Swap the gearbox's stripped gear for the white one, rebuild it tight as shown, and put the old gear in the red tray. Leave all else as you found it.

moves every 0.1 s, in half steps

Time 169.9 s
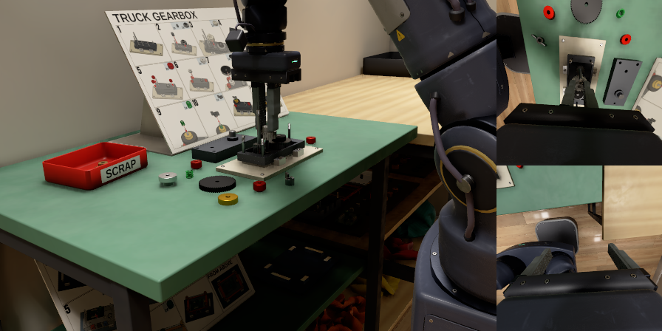C518 R596514487500600500562500578110e666461451 L507550456500600500420500560015e522463385

hold
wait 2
L502500499
L502504499
L500506497
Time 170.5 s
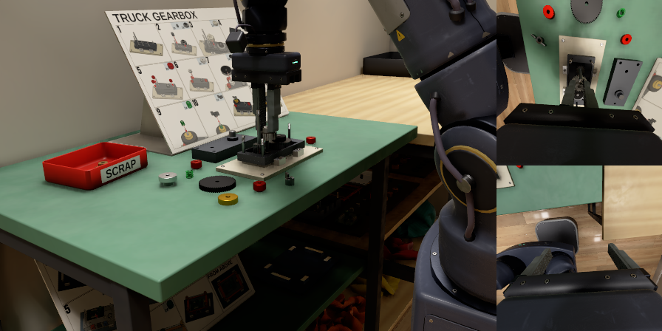C518 R596514487500600500562500578110e666461451 L507551456500600500420500560015e522463385

L500508497
L500510497
L502512499
L502510499
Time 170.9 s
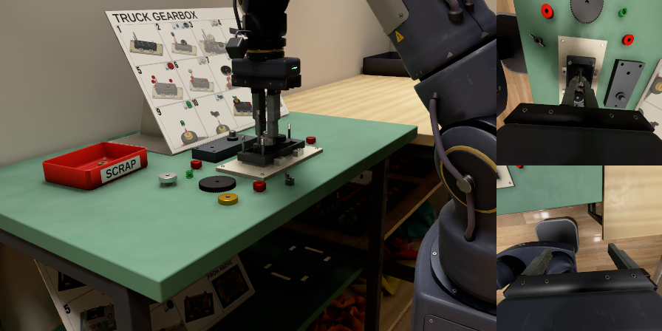C518 R596514487500600500562500578110e666461451 L507553456500600500420500560015e522464385

L502508499
L502508499
L502508499
L502510499
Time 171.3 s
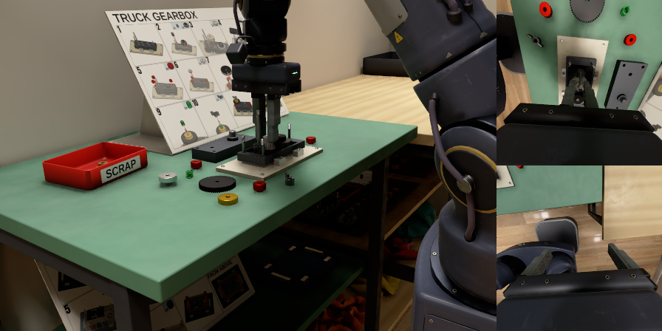C518 R596514487500600500562500578110e666461451 L507555456500600500420500560015e522464386

L502510499
L502508499
L502506499
hold
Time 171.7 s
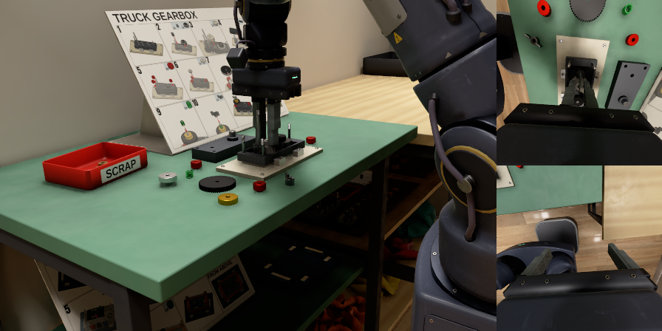C518 R596514487500600500562500578110e666461451 L507557456500600500420500560015e521464386

hold
L502498499
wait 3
L502498499500500500540
L502498499500500500540
L502498499500500500540
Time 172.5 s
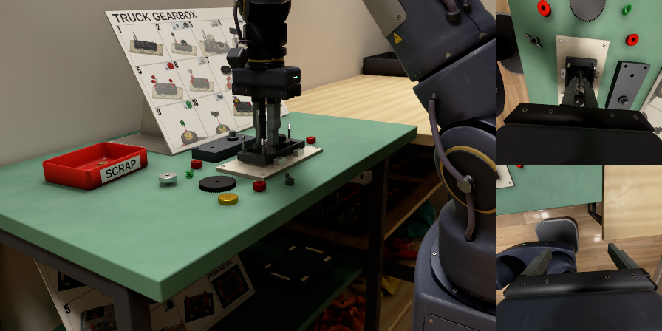C518 R596514487500600500562500578110e666461451 L507557456500600500420500560019e521464387

L500500497500500500540
L499500498500500500539
hold
hold
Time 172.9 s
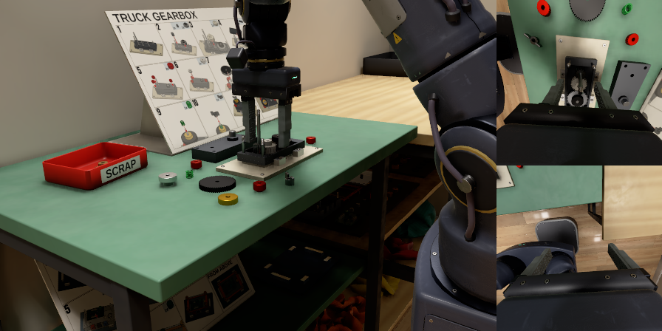C518 R596514487500600500562500578110e666461451 L507557456500600500420500560066e521465387

hold
L500494497
L500486497
L497478502
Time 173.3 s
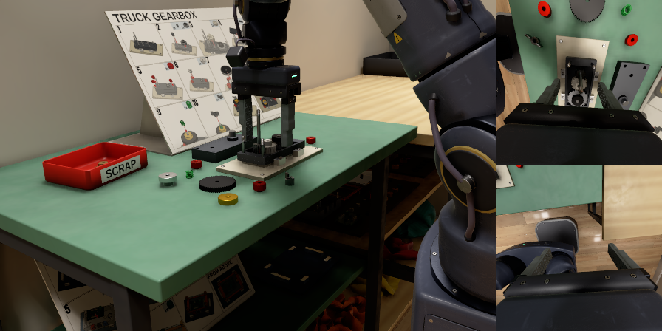C518 R596514487500600500562500578110e666461451 L507556456500600500420500560073e521464386

L484474512
L467474522
L443480537
L430490547
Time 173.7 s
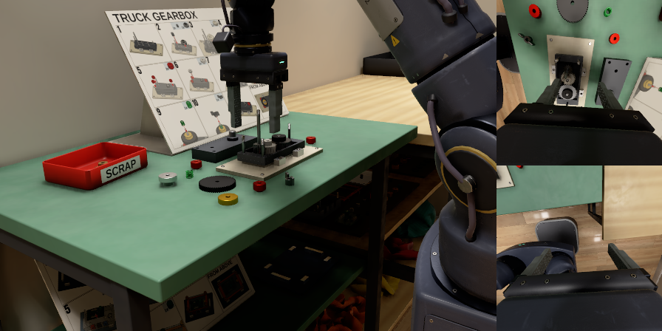C518 R596514487500600500562500578110e666461451 L500550461500600500420500560073e520467389

L425502550
L435508543501500502500
L454512532
L472512519
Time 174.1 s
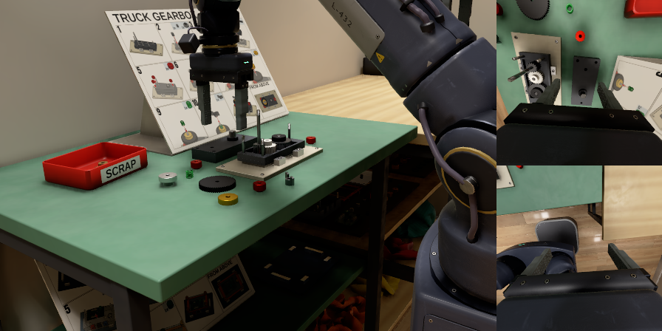C518 R596514487500600500562500578110e666461451 L487552470500600500420500560073e514476399

hold
L497500500
hold
hold
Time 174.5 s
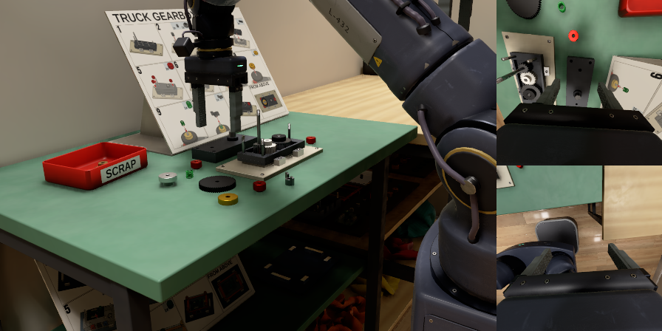C518 R596514487500600500562500578110e666461451 L485553472500600500420500560073e514477401

L502516499
L502532499
L502542499
L502542499
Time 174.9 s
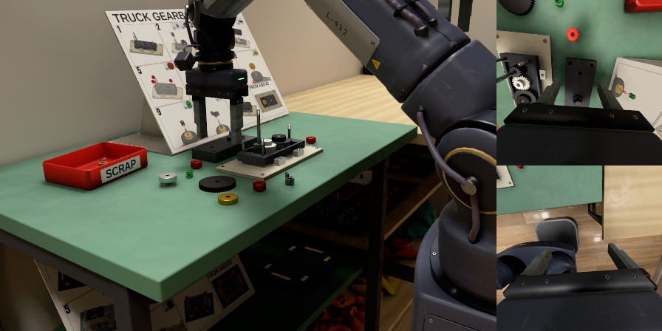C518 R596514487500600500562500578110e666461451 L485560472500600500420500560073e513478401

L502534499
L502522499
L502510499
hold
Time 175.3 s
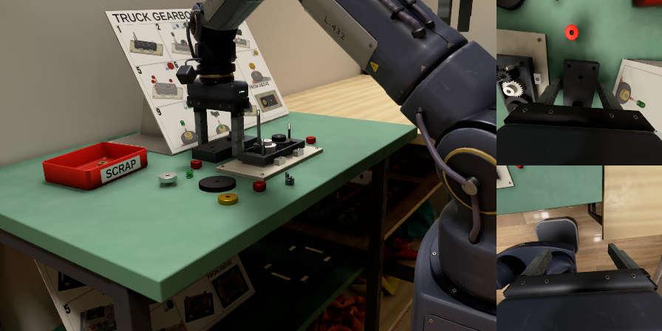C518 R596514487500600500562500578110e666461451 L485564472500600500420500560073e512480403

hold
hold
L500498497500500500474
hold
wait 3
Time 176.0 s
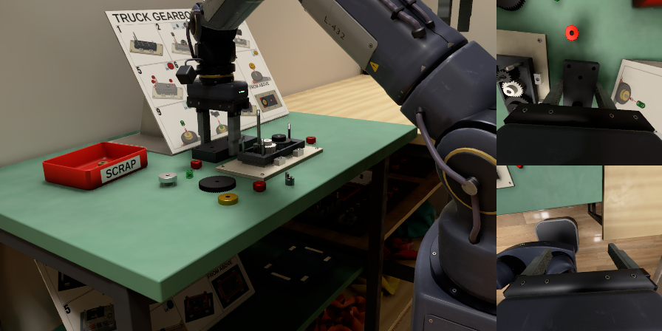C518 R596514487500600500562500578110e666461451 L485564472500600500420500560058e512480403

hold
L500494500
L500486500
L505464496
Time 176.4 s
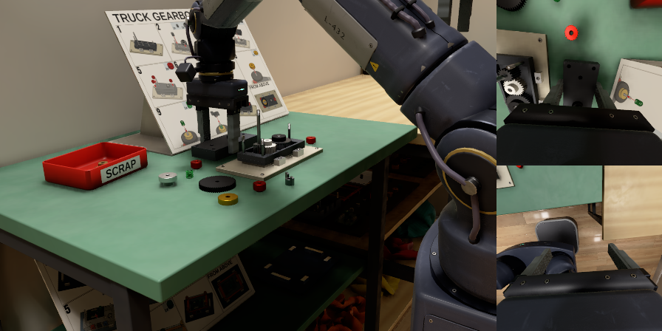C518 R596514487500600500562500578110e666461451 L485563472500600500420500560057e512480403

L508432491
L518408484
L531400477
L543406468
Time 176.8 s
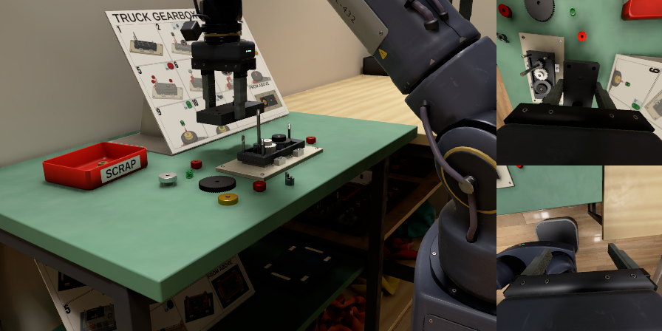C518 R596514487500600500562500578110e666461451 L490544468500600500420500560057e516473397

L550414460
L557426455
L564436452
L561460455
